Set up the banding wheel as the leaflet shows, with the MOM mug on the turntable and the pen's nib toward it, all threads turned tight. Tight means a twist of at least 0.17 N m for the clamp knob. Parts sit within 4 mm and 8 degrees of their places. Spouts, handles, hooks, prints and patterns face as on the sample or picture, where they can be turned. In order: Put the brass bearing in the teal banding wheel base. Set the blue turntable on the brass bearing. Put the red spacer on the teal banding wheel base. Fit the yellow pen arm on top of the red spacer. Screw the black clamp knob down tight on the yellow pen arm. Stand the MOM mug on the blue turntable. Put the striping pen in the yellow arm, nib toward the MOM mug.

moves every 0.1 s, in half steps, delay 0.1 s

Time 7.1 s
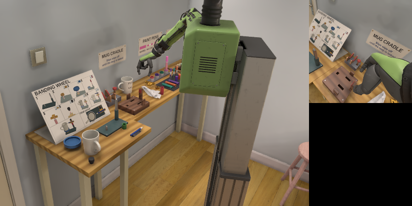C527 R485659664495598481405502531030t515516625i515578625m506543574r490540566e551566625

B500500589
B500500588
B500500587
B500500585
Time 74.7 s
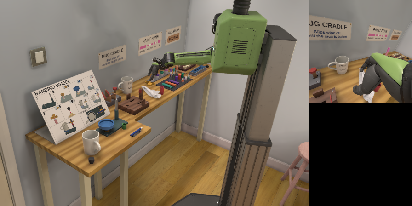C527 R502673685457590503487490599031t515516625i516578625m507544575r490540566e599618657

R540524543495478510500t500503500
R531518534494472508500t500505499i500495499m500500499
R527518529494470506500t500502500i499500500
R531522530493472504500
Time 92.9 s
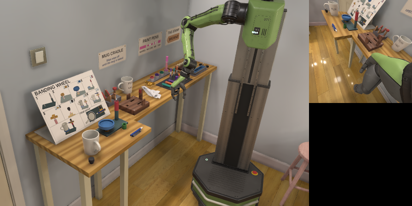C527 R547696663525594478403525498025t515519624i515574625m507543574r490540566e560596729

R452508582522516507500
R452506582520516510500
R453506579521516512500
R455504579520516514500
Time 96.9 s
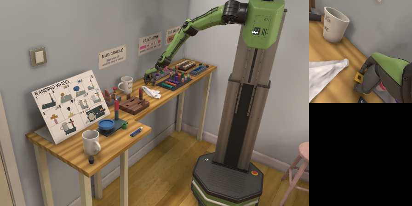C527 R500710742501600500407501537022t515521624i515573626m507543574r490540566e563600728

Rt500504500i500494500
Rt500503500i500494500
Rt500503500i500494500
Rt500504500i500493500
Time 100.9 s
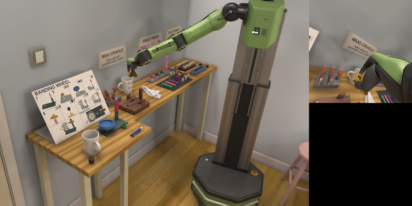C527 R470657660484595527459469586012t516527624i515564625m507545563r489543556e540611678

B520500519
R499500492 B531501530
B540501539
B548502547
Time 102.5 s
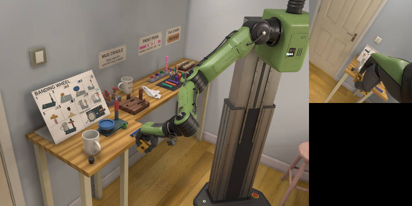C527 R499657473472595514418469548012t516527624i515564625m507545563r489543556e546611532

B524501520
R497498505 B513501511
R496500506 B505501503
B503501497
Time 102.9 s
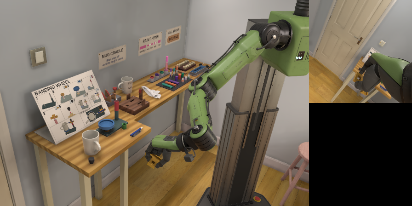C527 R506657457471595512416469544012t516527624i515564625m507545563r489543556e552611514

B507501490
R502498499500502500500 B512501483
B516500475
R501502496 B520500467
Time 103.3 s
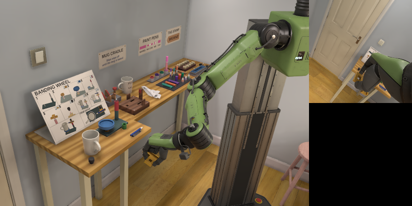C527 R503657459472595513417469547012t516527624i515564625m507545563r489543556e552611514

B524500461
R499500503 B528499455
B532499447
R500500500 B536498442
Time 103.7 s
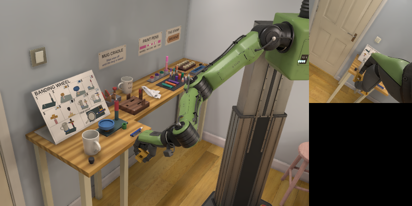C527 R494657466473595516423469556012t516527624i515564625m507545563r489543556e548611514

B540498438
B542497433
B545497429
R498500501500500500500 B547496425
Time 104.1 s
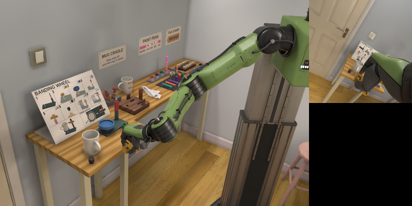C527 R480657478477595521434469568012t516527624i515564625m507545563r489543556e542611516

B550496422
R500500500 B552495420
B554495419
B556495417
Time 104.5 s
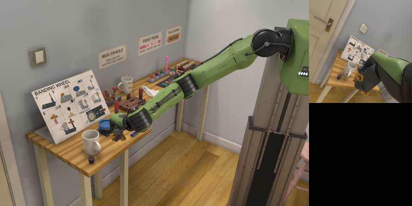C527 R466657498482595526451469582012t516527624i515564625m507545563r489543556e535611521

B557495416
B558494414
Rt500521493 B559494414
B559494415
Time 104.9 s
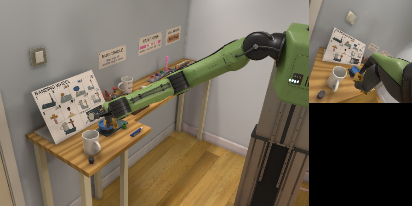C527 R456657524489595529474469591012t516527624i515564625m507545563r489543556e529611528

B558495417
B558495416
R501500502 B557495417
B557495417
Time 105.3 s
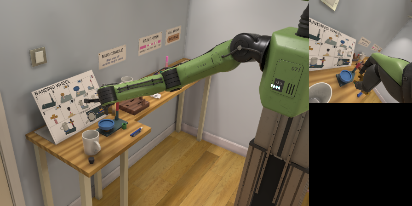C527 R452657550497595531498469595012t514527624i515564625m507545563r489543556e524611535

B556495420
B554495422
B552495425
B549495428
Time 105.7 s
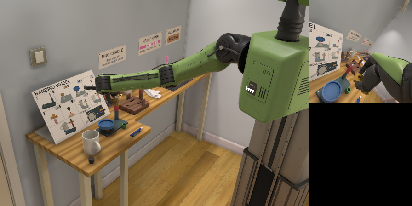C527 R455657576505595531521469593012t514527624i515564625m507545563r489543556e521611544

B547496432
Rt503522493 B545496437
B542496441
R499500498 B539497446
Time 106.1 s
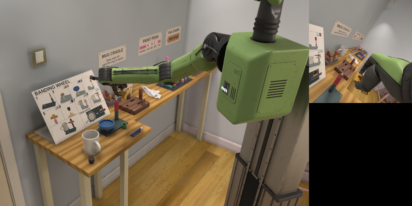C527 R463657597511595529540469586012t514527624i515564625m507545563r489543556e521611552

B535497453
R502498499 B532498458
R502498499 B528498463
B524498471
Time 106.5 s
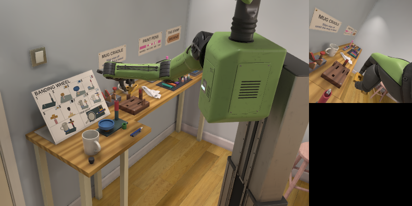C527 R471657611515595527553469579012t515527624i515564625m507545563r489543556e522611558

B520499476
R501498497 B516499482
B512499486
R501498497 B508499490
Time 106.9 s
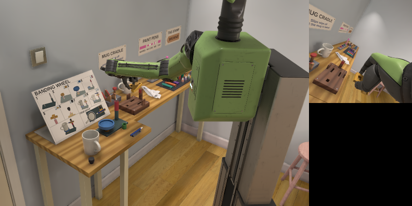C527 R475657617517595526559469575012t515527624i515564625m507545563r489543556e522611561

B504499495
hold
hold
hold
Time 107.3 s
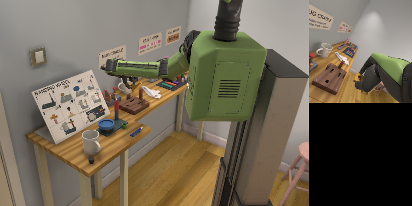C527 R475657618518595526560469574012t515527624i515564625m507545563r489543556e521611561

hold
hold
hold
hold
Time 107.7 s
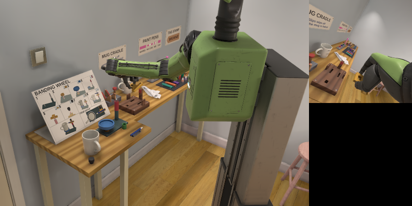C527 R476657618518595526560469574012t515527624i515564625m507545563r489543556e522611561

hold
hold
R480508496492500503500 B500500500
R459516493484502508500
R440522486476502510500
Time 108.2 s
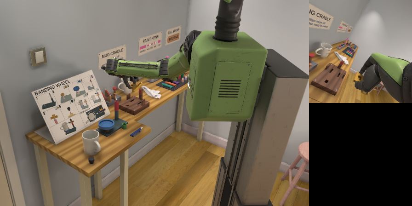C527 R475658618517596524560471574012t515527624i515564625m507545563r489543556e521611561

R430526479472500512500
R429528478473496513500
R437528477477494512500
R459530484484494510500
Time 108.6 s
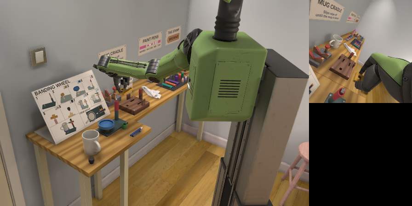C527 R461663613509599505562491578012t515527624i515564625m507545563r489543556e506610555

R480530492491496505500
R495520497
R500508500501498502500
hold
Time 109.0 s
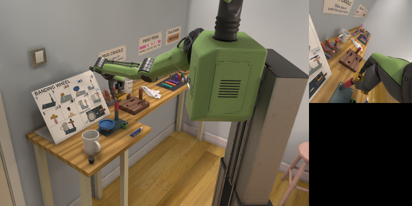C527 R455669611505600497560500580012t515527624i515564625m507545563r489543556e500608552

R500498500
hold
hold
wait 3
R502510499501502502500
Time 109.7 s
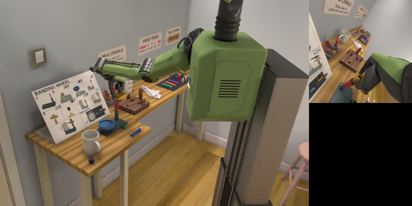C527 R455669611504600498559499581012t515527624i515564625m507545563r489543556e500609552

R503522501499504503500
R502528499499502503500
R500526500499500504500
R500522500501498502500
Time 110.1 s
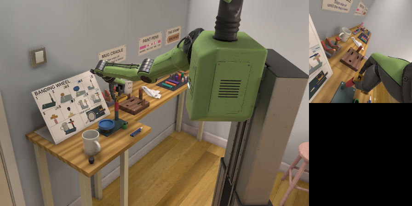C527 R455674611502600497560501580012t515527624i515564625m507545563r489543556e499609551

R500516500501498502500
R502510499
hold
hold
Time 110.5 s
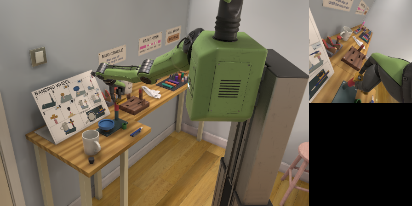C527 R455677611501600497560502580012t515527624i515564625m507545563r489543556e499610551

Rt502517495i502485495
Rt501506499i501495499
Rt500499500i500501500
Rt500498500i500502500
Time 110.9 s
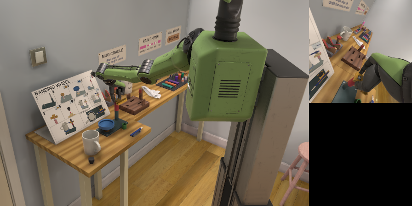C527 R455677611501600497560502580014t516527624i515565626m507545563r489543556e499610551

Rt500497500i500503500
Rt500496500i500504500
Rt500493500i500508500m500499505r500498504
Rt500495500i500506500m500498507r500499505
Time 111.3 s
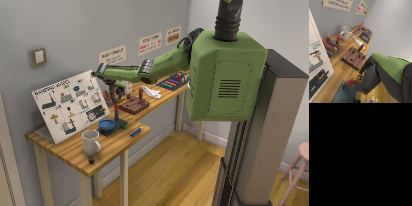C527 R456677611501600497560501580020t515523624i515570626m507544563r489543556e499610551

Rm500499507r501499505
Rm500500506r501499505
R500498500r500499505
R498480501499502498500m500501503r500499504
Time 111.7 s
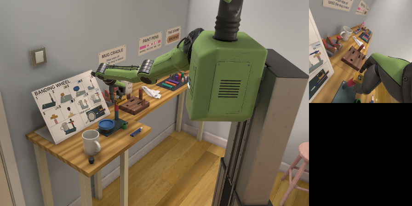C527 R456677611501600497560501580025t515519624i515574626m507543572r490541563e499610551

R497460497501504497500
R493444485501508496500
R487442468501510496500
R476458443499510498500
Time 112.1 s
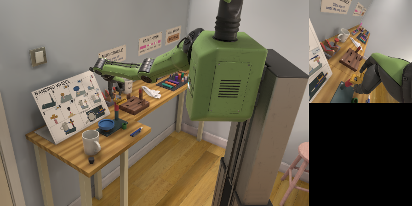C527 R454668609503600498563500578026t515518624i515575626m507544574r490540566e500609552

R470484419498506501500
R470498417496496501500
R476500430496490501500
R486500458499492503500
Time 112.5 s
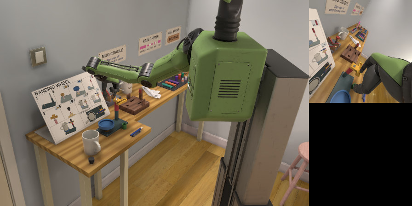C527 R448664594502600496563501577026t515518624i515575626m507544574r490540566e500613548

hold
hold
hold
hold
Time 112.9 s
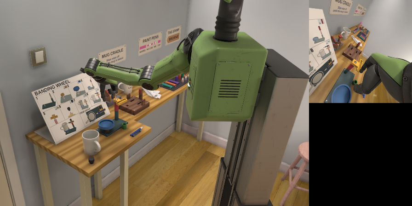C527 R447665591502600496562502579026t515518624i515575626m507544574r490540566e501615547

hold
Ri500502500m500500501
Rt500493501i501509501m499501511
Rt500482501i504520501m498509532
Rt500474499i507525499m499537546
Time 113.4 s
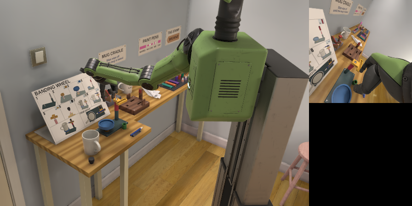C527 R447665591502600496562502579029t515517625i515578626m506544578r490540566e501615547

Rt500477497i506517498m501559536
Ri505511497m502545516
Rt500494499i502505499m501527502
Rm500510500
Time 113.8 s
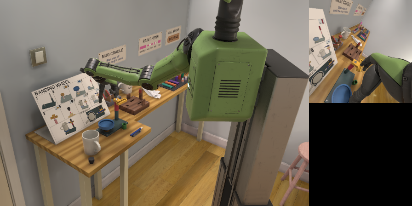C527 R447665591502600496562502579095t515490623i522603625m506596626r490540566e501615547

hold
hold
hold
R500490500e500490500
R500474500e500474500
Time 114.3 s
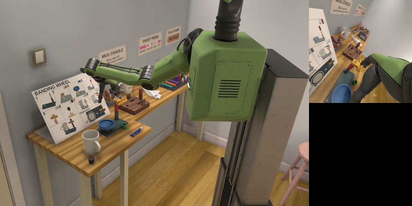C527 R447665591502600496562502579096t515488623i523606624m506606626r490540566e501615547

R500458500e500460500
R501450497e500454500
R501448497e500454500
R502454499e500454500
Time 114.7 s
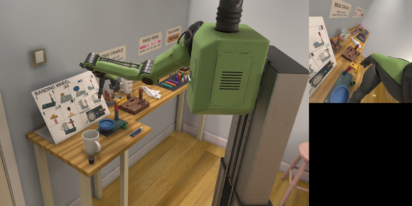C527 R447657591502600496562502579096t515488623i523606624m506606626r490540566e501608547

R500468500e499460498
R500486500
hold
R500500500
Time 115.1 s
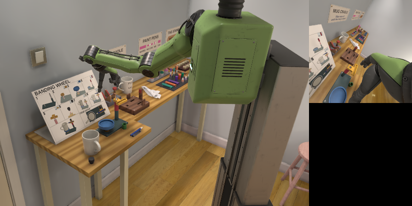C527 R447649591501600496562502579096t515488623i523606624m506606626r490540566e501600547

hold
hold
B501500501
B506500509
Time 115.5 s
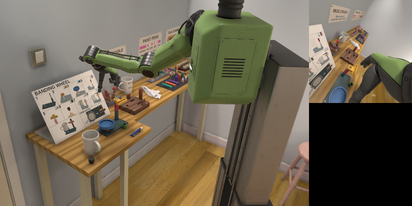C527 R447650591502600496562502579096t515488623i523606624m506606626r490540566e501600547

B514500521
R495500497 B520501531
B517500527
B511500515
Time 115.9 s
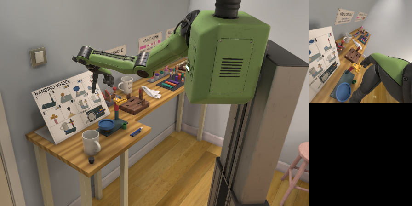C527 R437649585501600496558502581096t515488623i523606624m506606626r490540566e491600543

B515500511
B529501520
B542501532
B548502537
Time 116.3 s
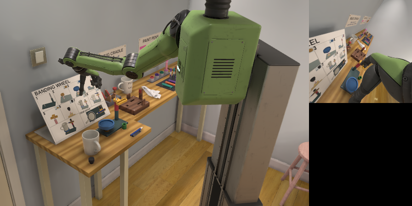C527 R424649578501600496554503584096t515488623i523606624m506606626r490540566e479600539

R480508490 B544502534
B533501525
B516501511
R525490511
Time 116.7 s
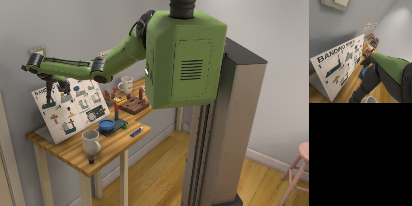C527 R390651559503600497545501589096t515488623i523606624m506606626r490540566e454600527

hold
hold
hold
hold
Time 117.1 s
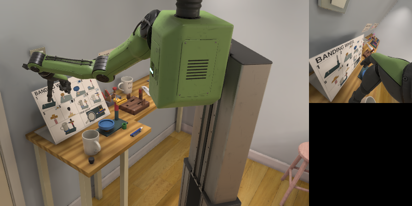C527 R393649560502600496545502589096t515488623i523606624m506606626r490540566e453600527

hold
hold
hold
hold
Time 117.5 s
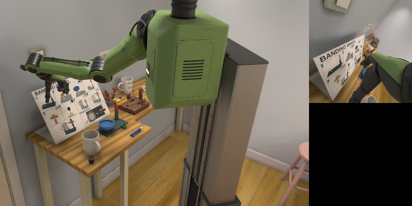C527 R391650560502600497545502589096t515488623i523606624m506606626r490540566e452600527

hold
R502506493495490491500t500507501i500490501m500493499
R511510488490480484500t500512501i500486501m500488499
R518512483489474479500t500515501i500487500m500489500
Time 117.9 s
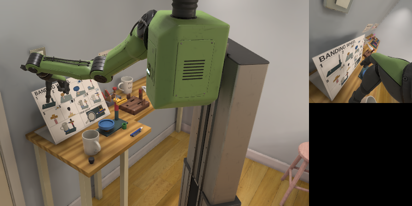C527 R392650559505600495543502590096t515490623i523602625m506604626r490540566e452600527

R518512483489472479500t500513500i500489500m500487500
R515512482489472479500t500513500i500488500m500488500
R513514483487472479500t500513500i500488500m500488500
R513514483487472479500t500512500i500489500m500488500
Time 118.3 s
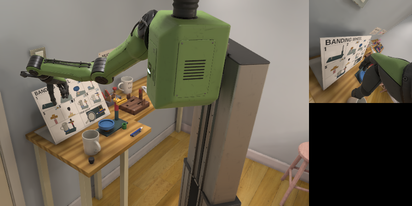C527 R396652556521597489525505597063t515507624i523585626m506587625r490540566e453602526

R516514484487472479500t500504500i500495500m500495500
R516514484487472479500t500502500i500497500m500495500
R515514482485472480500t500502500m500497500
R514514480485472480500t500504500i500497500r500500499
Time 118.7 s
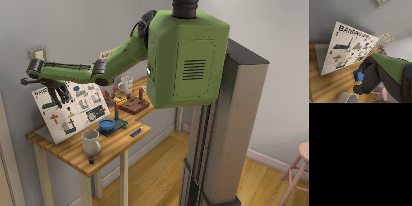C527 R400655552539591486505513599044t515517624i523575625m506577625r490540566e453603525

R514514480485472480500t500502500i500499500r500499500
R513514483485472482500t500506499i500497499m500496499r500500499
R513514483485470482500t499500500i501501500m500499500r500500501
R513514483485470482500t500499500
